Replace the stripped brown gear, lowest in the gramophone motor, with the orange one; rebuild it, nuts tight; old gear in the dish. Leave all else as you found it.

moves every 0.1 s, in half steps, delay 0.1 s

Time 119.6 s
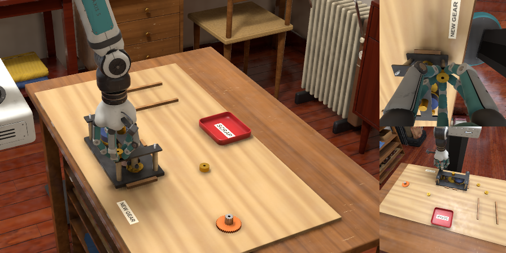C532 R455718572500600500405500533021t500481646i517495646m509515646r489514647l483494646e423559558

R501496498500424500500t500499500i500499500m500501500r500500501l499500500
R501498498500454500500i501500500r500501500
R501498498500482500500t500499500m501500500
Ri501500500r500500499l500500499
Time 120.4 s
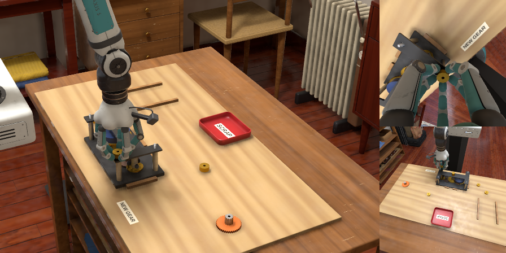C532 R456717572500600500403500477028t500477646i521494646m511518647r487517647l480494647e423559558

R499500498502518501500i501499500m502502500r498502500l498499500
R499500498502544501500t500499500i501499500r499501500
R499498498500572500500
R499498498498590499500l499500500
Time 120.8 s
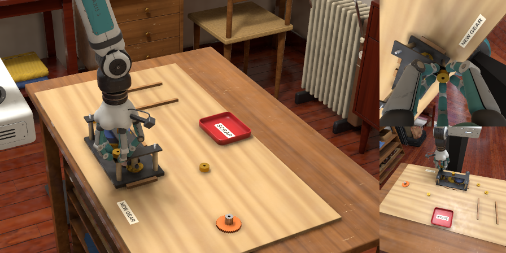C532 R456718572500600500400500499033t500476646i523493646m514520646r485520647l477492647e423560557

R499498498500598500500m501500500
R499500498500602500500
R499498498500604500500
R499498498500602500500
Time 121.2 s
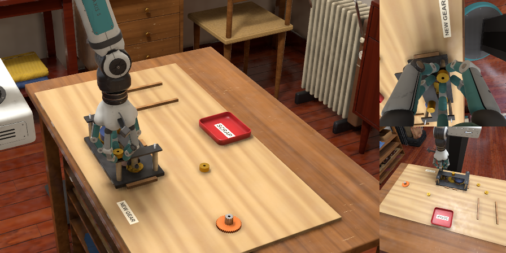C532 R456718572500600500425500566034t500475646i523493647m515520646r485520647l476492647e423559557

R499498498500602500500
R499500498500604500500
R499500498500606500500
R501498498500608500500
